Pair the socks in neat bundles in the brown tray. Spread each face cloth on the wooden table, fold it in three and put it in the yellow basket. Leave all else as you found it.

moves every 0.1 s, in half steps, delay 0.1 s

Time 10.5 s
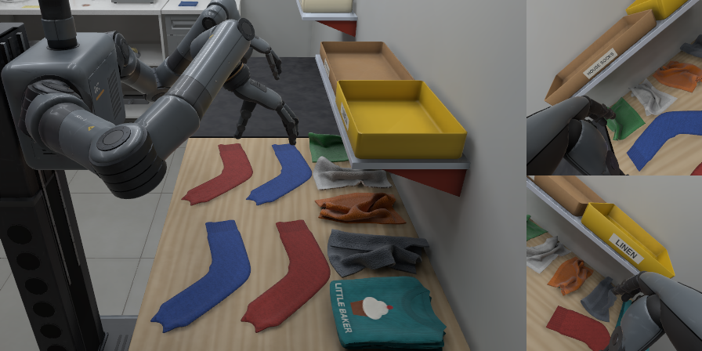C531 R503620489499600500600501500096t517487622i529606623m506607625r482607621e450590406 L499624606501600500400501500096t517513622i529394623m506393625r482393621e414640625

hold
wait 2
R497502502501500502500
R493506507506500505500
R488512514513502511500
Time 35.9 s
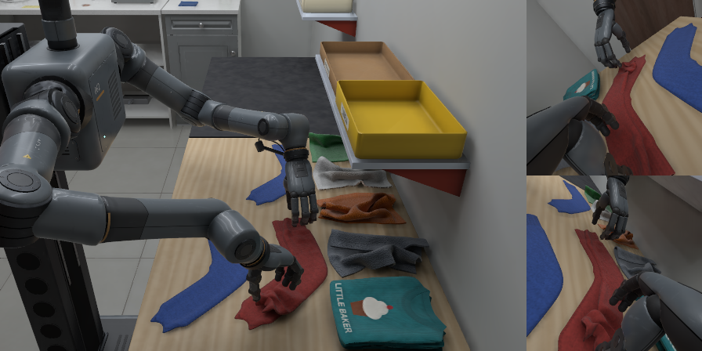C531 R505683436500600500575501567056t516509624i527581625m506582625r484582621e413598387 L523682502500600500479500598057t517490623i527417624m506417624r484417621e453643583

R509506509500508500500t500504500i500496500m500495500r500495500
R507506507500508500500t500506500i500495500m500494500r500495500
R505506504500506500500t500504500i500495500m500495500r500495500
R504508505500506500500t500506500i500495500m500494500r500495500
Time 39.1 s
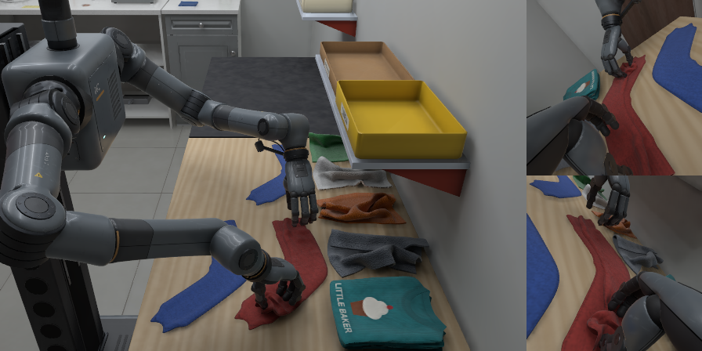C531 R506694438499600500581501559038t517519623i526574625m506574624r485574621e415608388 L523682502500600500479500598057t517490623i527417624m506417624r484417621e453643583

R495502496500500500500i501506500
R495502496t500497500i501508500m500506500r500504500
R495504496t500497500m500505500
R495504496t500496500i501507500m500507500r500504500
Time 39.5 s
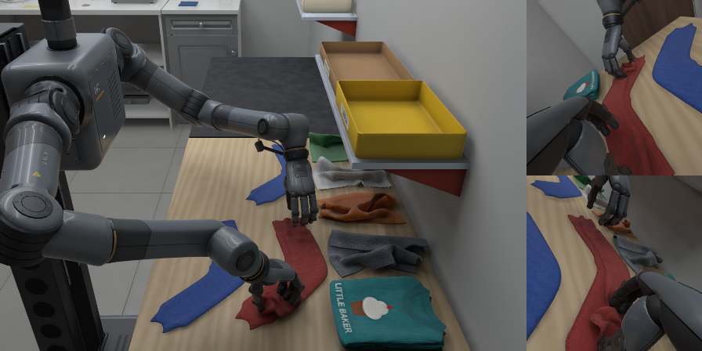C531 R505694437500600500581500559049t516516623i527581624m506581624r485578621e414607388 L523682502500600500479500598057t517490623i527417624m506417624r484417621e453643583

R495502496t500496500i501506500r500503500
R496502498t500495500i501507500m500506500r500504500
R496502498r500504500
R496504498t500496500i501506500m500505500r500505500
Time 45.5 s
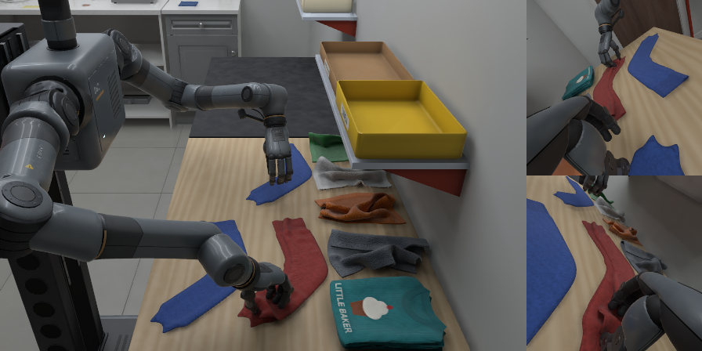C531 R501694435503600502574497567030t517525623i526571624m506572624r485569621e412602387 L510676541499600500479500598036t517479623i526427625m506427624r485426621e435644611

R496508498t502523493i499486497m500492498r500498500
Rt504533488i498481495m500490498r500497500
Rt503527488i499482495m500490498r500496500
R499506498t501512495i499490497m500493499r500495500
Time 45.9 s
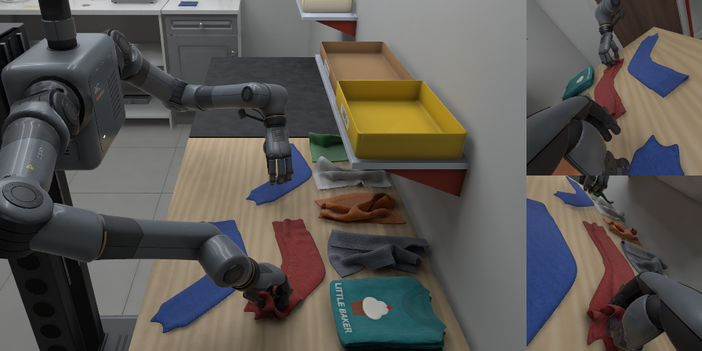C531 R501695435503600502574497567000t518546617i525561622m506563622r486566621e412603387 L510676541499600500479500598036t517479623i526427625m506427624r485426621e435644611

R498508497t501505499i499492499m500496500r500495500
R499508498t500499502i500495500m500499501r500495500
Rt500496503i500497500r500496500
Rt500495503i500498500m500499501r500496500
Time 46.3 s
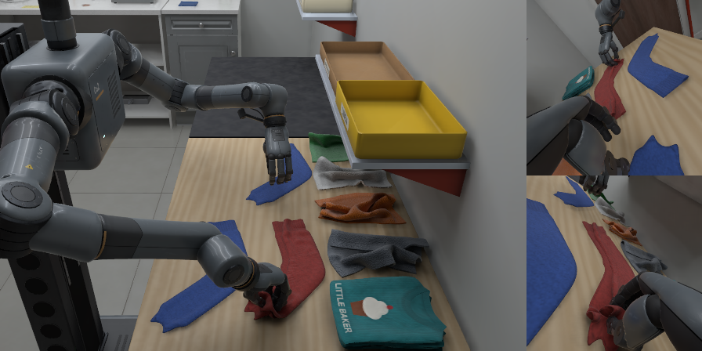C531 R501695435503600502574496567001t518542620i525559623m506561623r486560621e412603387 L510676541499600500479500598036t517479623i526427625m506427624r485426621e435644611

Rt500495502i500499500m500500501r500498500
Rt499492502i500503501m500503501r500503500
Rt499489503i501506502m500505502r499506500
Rt499489503i501507502m500506502r499507500
Rt499490502i501507502m500506502
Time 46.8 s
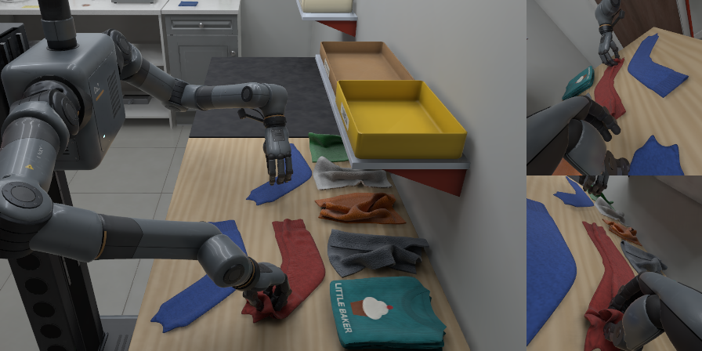C531 R501694435503600502574496567012t517534623i525561624m506562624r486564621e412602387 L510676541499600500479500598036t517479623i526427625m506427624r485426621e435644611

Rt499491501i501507501
R499510498t500491501i501506501m500504501
Rt500495501i500504501r500499500
R498508497t500504499i500499500m500500501r500494500
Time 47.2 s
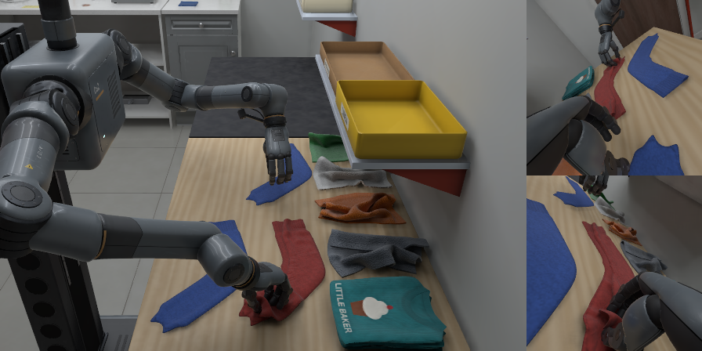C531 R501694435503600502574497567021t517528623i525566624m506565624r486566621e412602387 L510676541499600500479500598036t517479623i526427625m506427624r485426621e435644611

Rt501515496i499493498m500497499
Rt502524492i499488496m500493498
Rt503523492i499487496m500493498
Rt503523489i499486495m500493497
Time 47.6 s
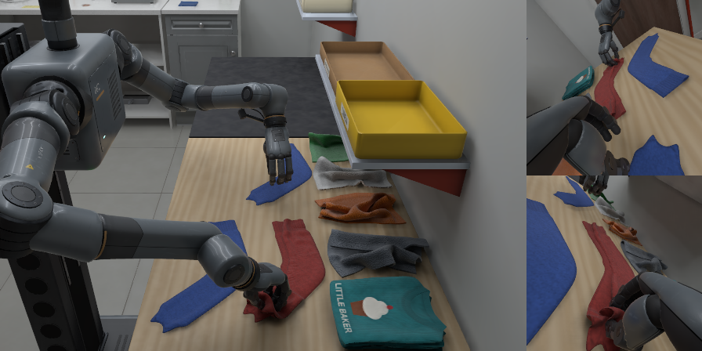C531 R501695435503600502574497567001t518543620i525559623m506561623r486560621e412602387 L510676541499600500479500598036t517479623i526427625m506427624r485426621e435644611

R499508498i499486495m500493498r500499500
Rt503520490r500498500
Rt503516493i499488496m500494499
Rt504522489i499484494m500492497r500498500
Rt503521489r500498500
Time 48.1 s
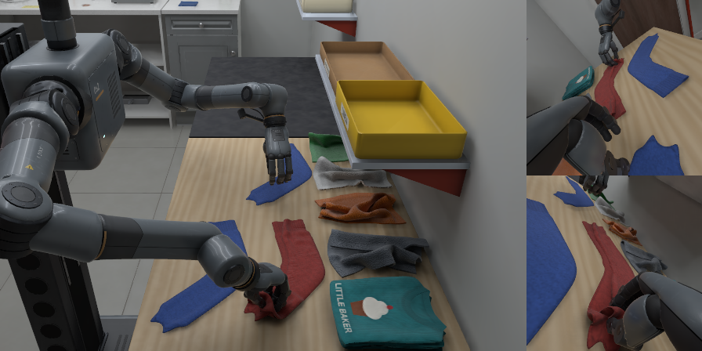C531 R501694435503600502574496567000t517544620i525559623m506560623r487557621e412603387 L510676541499600500479500598036t517479623i526427625m506427624r485426621e435644611

Rt504524487i499483493m500491496
R498510497t504525487i499482493m500491497
hold
Rr500499500
Rt504526486i498481492m500490496
R498508497r500499500
hold
R499510498m500489496r500499500
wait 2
R502500499500500500500i498480492
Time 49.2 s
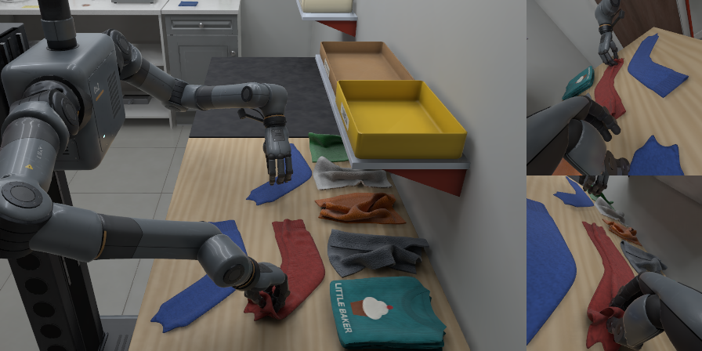C531 R501694435503600502574496567000t517544620i525559624m506560624r487555621e412603387 L510676541499600500479500598036t517479623i526427625m506427624r485426621e435644611

R501496502501498502500
R504492505500496503500t505527485r500499500
R508478511498494501500m500489495
R515466517500492500500t505528485
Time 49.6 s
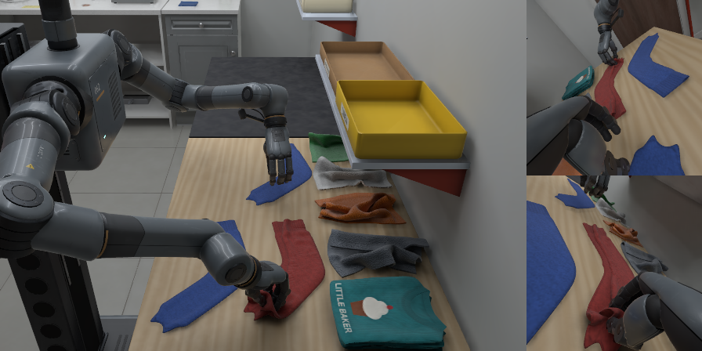C531 R502692436502600502572497569000t517544620i525559624m506559624r487555621e412602387 L510676541499600500479500598036t517479623i526427625m506427624r485426621e435644611

R517462520500490500500
R518466521501488502500i498480491
R521466522500488503500i498479491r500499500
R522468521498488501500m500488495
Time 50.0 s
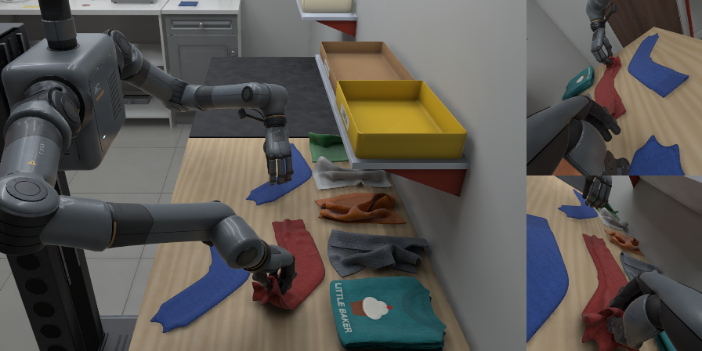C531 R506684441501600502567497574000t517544621i525559624m506560624r487554621e416601388 L510676541499600500479500598036t517479623i526427625m506427624r485426621e435644611

R524470522498488501500
R523470525498488501500t505528484
R524470527498488501500t505529484
R526472528498486501500
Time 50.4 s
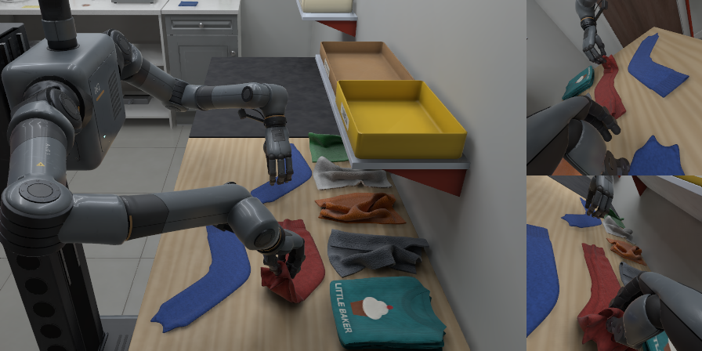C531 R511678446500600501560499580000t517544621i525559624m506559624r487553621e421604390 L510676541499600500479500598036t517479623i526427625m506427624r485426621e435644611

R527476530498486501500
R524478530498484501500r500499500
R522480531498484501500
R524482532500484500500
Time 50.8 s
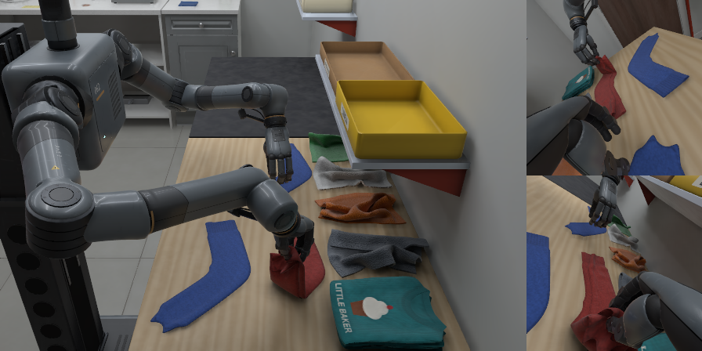C531 R516674451499600500551500586000t517544621i525559625m506559625r487553621e426606392 L510676541499600500479500598036t517479623i526427625m506427624r485426621e435644611

R522484534500482500500
R521486536500480500500
R521486539500478500500
R520488538500478500500
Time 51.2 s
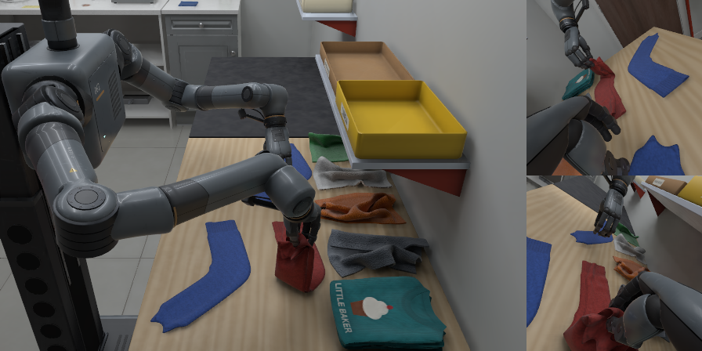C531 R520671459499600500539500592000t517544621i525559625m506559625r487553621e434610396 L510676541499600500479500598036t517479623i526427625m506427624r485426621e435644611

R515490531500482500500
R510494525500488500500
hold
R501500502499498498500
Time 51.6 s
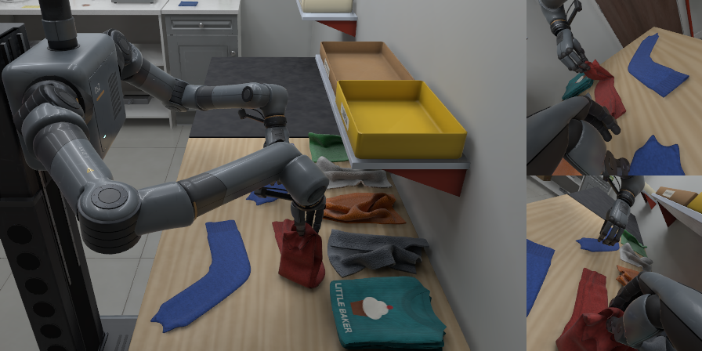C531 R523669465499600500528500596000t517544621i525559625m506559625r487553621e441612401 L510676541499600500479500598036t517479623i526427625m506427624r485426621e435644611

R500500500
hold
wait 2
R500502507498496501500
R499504516496492501500
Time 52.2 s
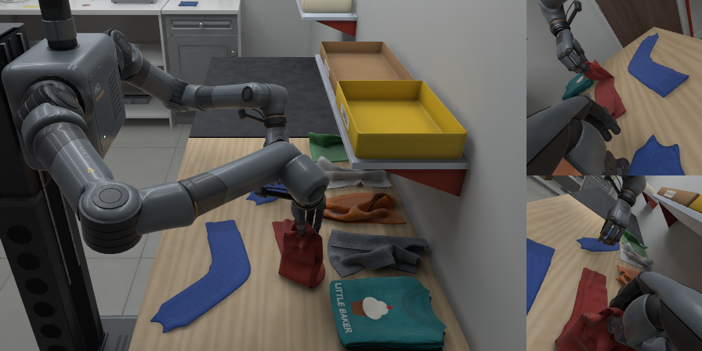C531 R523669465499600499527501596000t517544621i525559625m506559625r487553621e442613402 L510676541499600500479500598036t517479623i526427625m506427624r485426621e435644611

R500508527491488501500
R501510532490486503500
R501512536488484501500e532500526
R499514536488484501500e529500526
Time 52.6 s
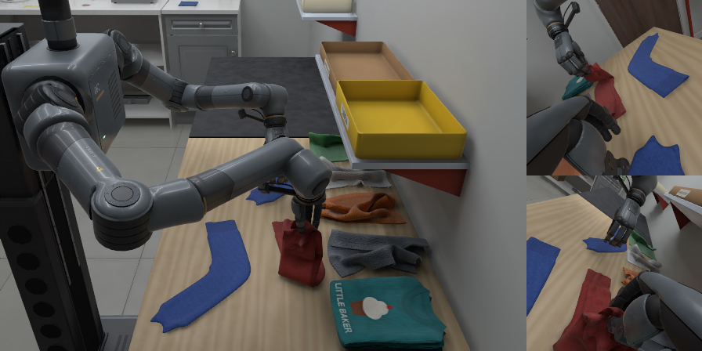C531 R524671471498600493518507598000t517544621i525559625m506559625r487553621e447613407 L510676541499600500479500598036t517479623i526427625m506427624r485426621e435644611

R499514536488484501500e528502529
R499514536488486501500
R500516534488486501500
R499518536488486501500
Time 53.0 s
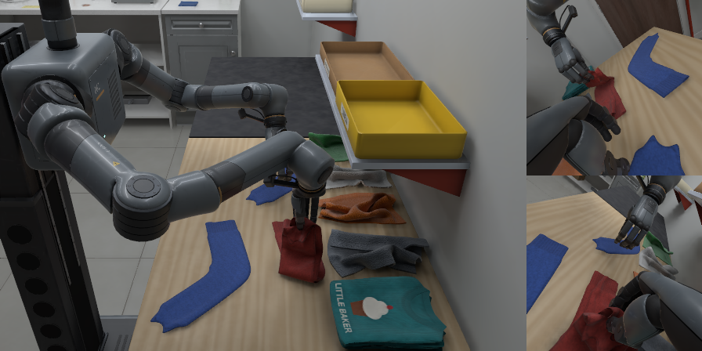C531 R523673477499599485508515599000t517544621i525559625m506559625r487553621e452614411 L510676541499600500479500598036t517479623i526427625m506427624r485426621e435644611

R499518536487488499500
R497518534487488499500
R496520532487488499500
R495522534487488499500
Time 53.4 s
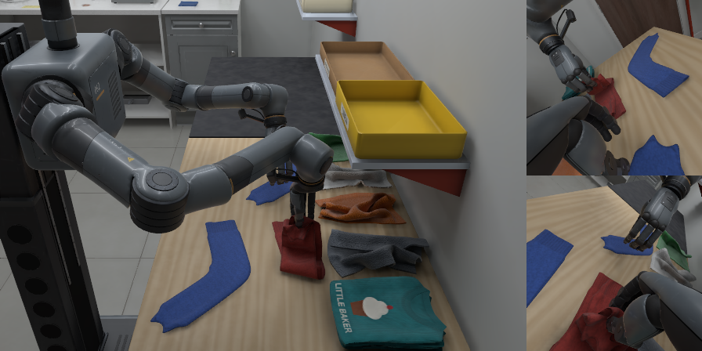C531 R523677484500597476498524597000t517544621i525559625m506559625r487553621e457615418 L510676541499600500479500598036t517479623i526427625m506427624r485426621e435644611

R492524533487490499500
R494524532488490497500
R492524533488492497500
R492524533489494498500
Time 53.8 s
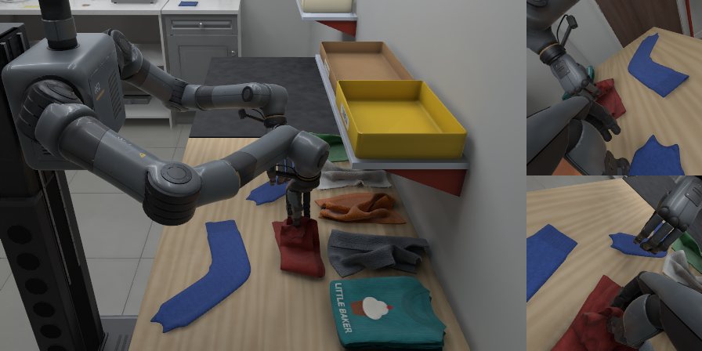C531 R522683492504594466490534593000t517544621i525559625m506559625r487553621e462617427 L510676541499600500479500598036t517479623i526427625m506427624r485426621e435644611

R494522532492496499500
R495522531492496499500
R496518525493498500500
R497512520
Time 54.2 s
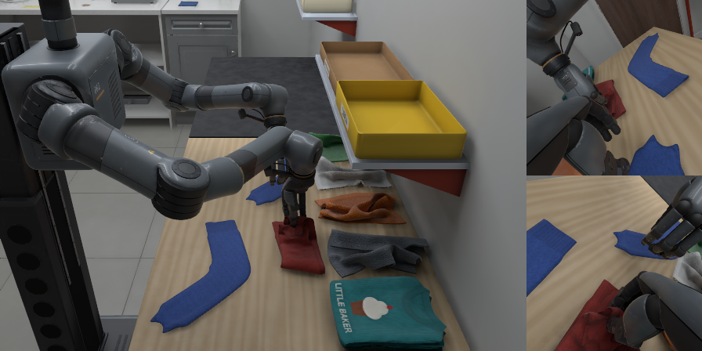C531 R521688498505591460487541590000t517544621i525559625m506559625r487553621e464619434 L510676541499600500479500598036t517479623i526427625m506427624r485426621e435644611

R497506510499500498500
R500502503
hold
hold
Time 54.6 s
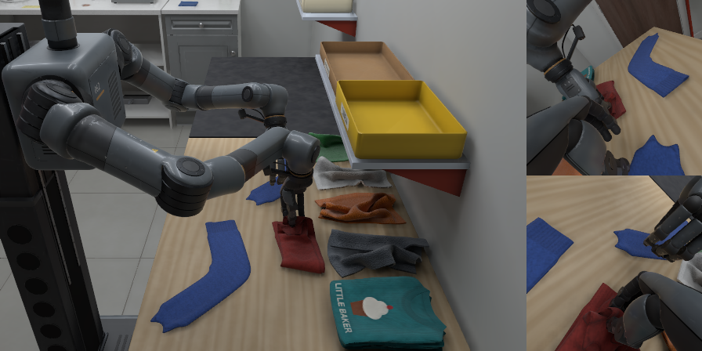C531 R520689500506591459487542590000t517544621i525559625m506559625r487553621e465619435 L510676541499600500479500598036t517479623i526427625m506427624r485426621e435644611

R500500500
hold
Rt503521490i499483493m500491496r500502500
R498502501501498502500t501503499i499493498m500497499r500505500
R500502503503498500500t500490502i500502500m500502500r499508500
R500500503503500500500t500489502i500501500m500501500
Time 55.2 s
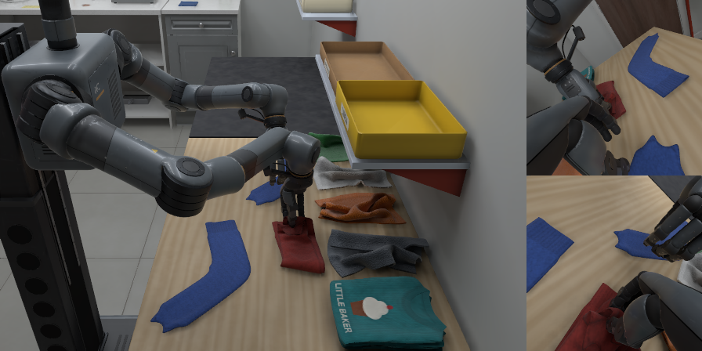C531 R520690501506591459487541590000t517543621i525559625m506559625r487556621e465619435 L510676541499600500479500598036t517479623i526427625m506427624r485426621e435644611

R500500503503500500500t500485502i501506500m500505500r499507500
R498500504504500499500t500493501i500503500m500502500r500503500
R498500504506500501500t500493501i501506500m500505500r499505500
R498500504506500501500t500498500i500502500m500502500r500503500
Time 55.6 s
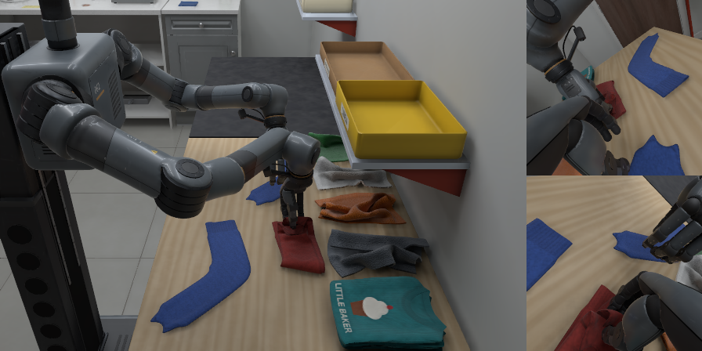C531 R520690501506592462487539591016t517530623i525563625m506563625r486563621e464620435 L510676541499600500479500598036t517479623i526427625m506427624r485426621e435644611

R499498508508500501500t500496500i500505500m500505500r500505500
R499496508511500502500t500499500i500502500m500502500r500502500
R499494508511500502500t500496500i500505500m500505500r500505500
R497494510514500502500t500498500i500502500m500502500r500502500
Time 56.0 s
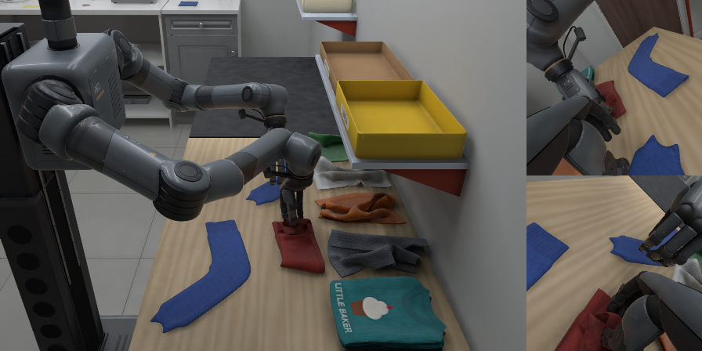C531 R520689503505595469486531594025t517526624i525568625m506567625r486568621e463621433 L510676541499600500479500598036t517479623i526427625m506427624r485426621e435644611

R497494510514500502500t500495500i500504500m500505500r500505500
R499492506514500502500i500503500e493502487
R498488501514500502500e495496484
R500480497514500502500t500498500
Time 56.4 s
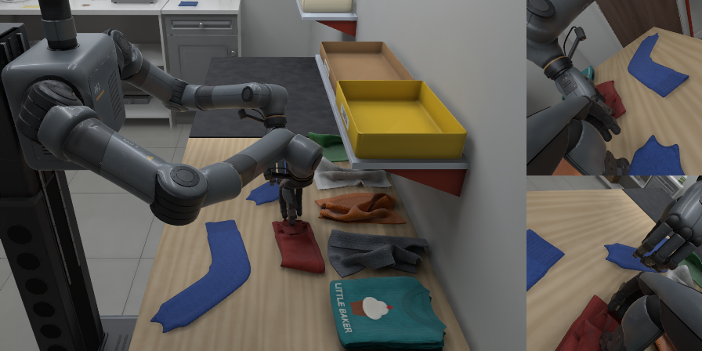C531 R519688505503597478486522596033t517522624i526571625m506572625r485572621e462622432 L510676541499600500479500598036t517479623i526427625m506427624r485426621e435644611

R503472493514500502500t500497500i500502500m500502500r500502500
R503468490514500502500
R502470489513500501500
R502478486511500502500
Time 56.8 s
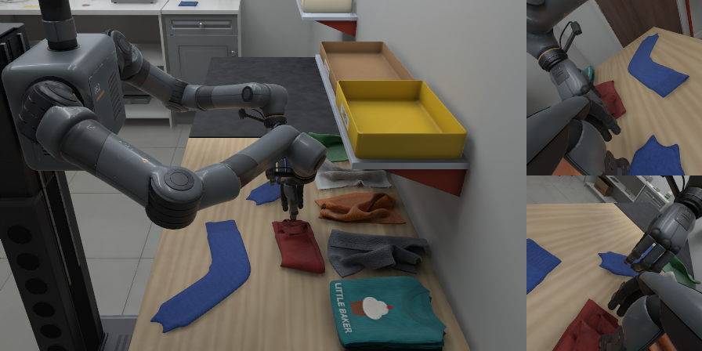C531 R520681504502599489486511598038t517520624i526574625m506574625r485574621e461620427 L510676541499600500479500598036t517479623i526427625m506427624r485426621e435644611

R503486480508500501500
R504492475507500503500
R505496466507500503500
R507496458507500503500
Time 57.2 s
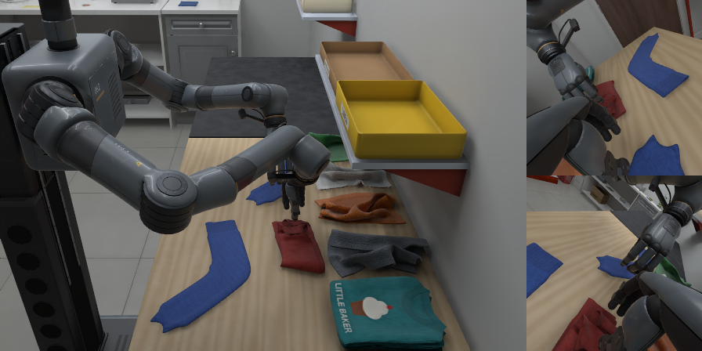C531 R521679499501600495486505599038t517519624i526574625m506574625r485574621e458620423 L510676541499600500479500598036t517479623i526427625m506427624r485426621e435644611

R507498448506500501500
R507498441506500501500
R506500434
R508498433503500500500t500498500i500502500m500502500r500502500
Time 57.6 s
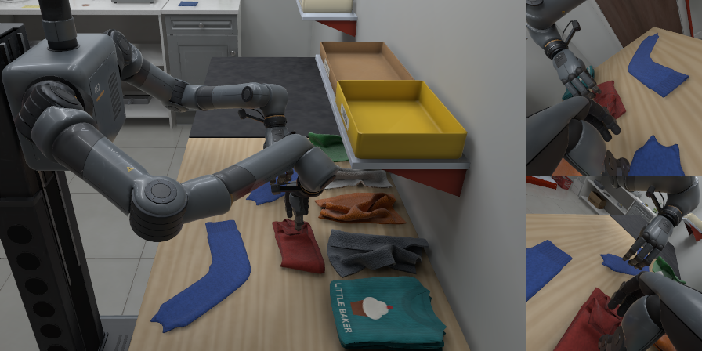C531 R522679488500600499486501599038t517519624i526574625m506574625r485574621e456620419 L510676541499600500479500598036t517479623i526427625m506427624r485426621e435644611

R507498441
R504500455e491490484
R502500476
hold
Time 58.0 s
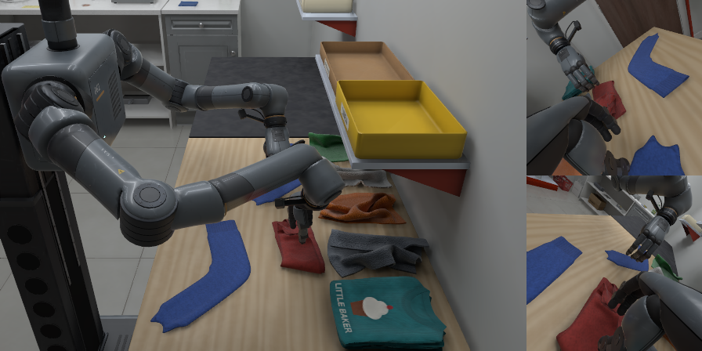C531 R523679477500600500486500599042t517518624i526576625m506576625r485576621e452619414 L510676541499600500479500598036t517479623i526427625m506427624r485426621e435644611

hold
R501502492500504500500
R501506482503508500500
R502510469504512499500
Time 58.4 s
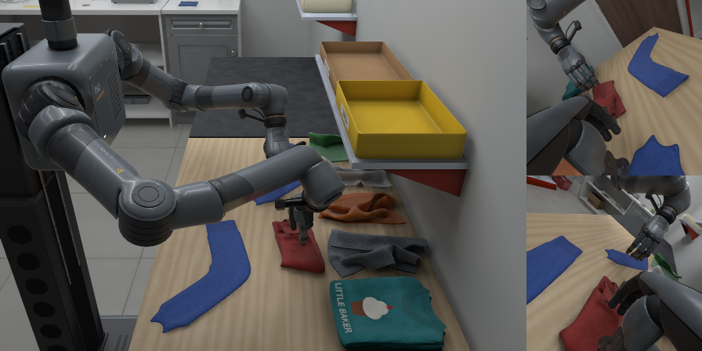C531 R524679475500600500489500599042t517518624i526576625m506576625r485576621e451619413 L510676541499600500479500598036t517479623i526427625m506427624r485426621e435644611

R502514462504516499500
R503516463506516501500
R502520472506514501500t500502500i500498500m500498500r500498500
R502520479503512500500t501506500i500497500
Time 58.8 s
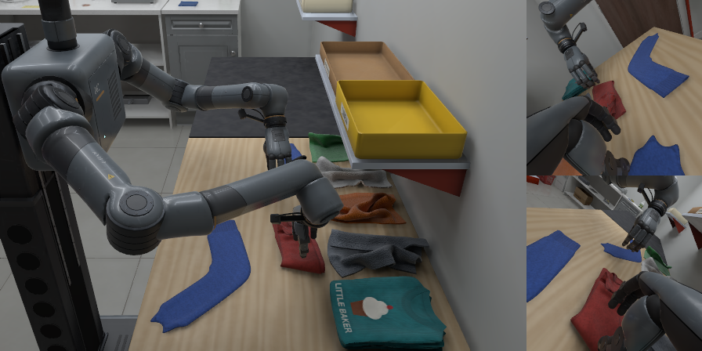C531 R524683468500600504500496600041t517518624i526575625m506576625r485576621e447620409 L510676541499600500479500598036t517479623i526427625m506427624r485426621e435644611

R501520484503510500500t500502500i500498500
R500520493503508500500
R499524498502506499500
R500524500502504499500
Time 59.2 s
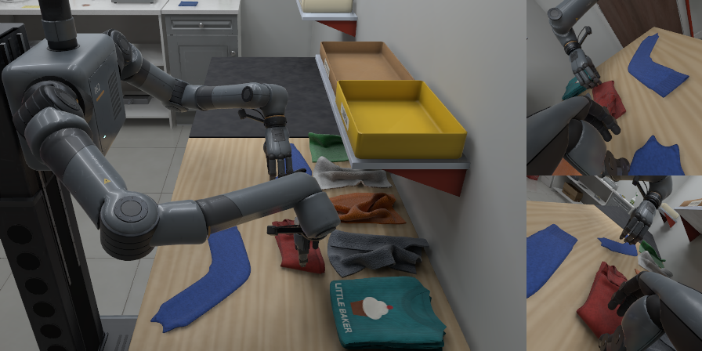C531 R524687466500600506506494600037t517520624i526573625m506574625r485574621e445622408 L510676541499600500479500598036t517479623i526427625m506427624r485426621e435644611

R500524500502504499500t500501500r500499500
R500520500t500505500i500498500m500499500
R500516500t501500500i500500501
Rt500499500i500499500
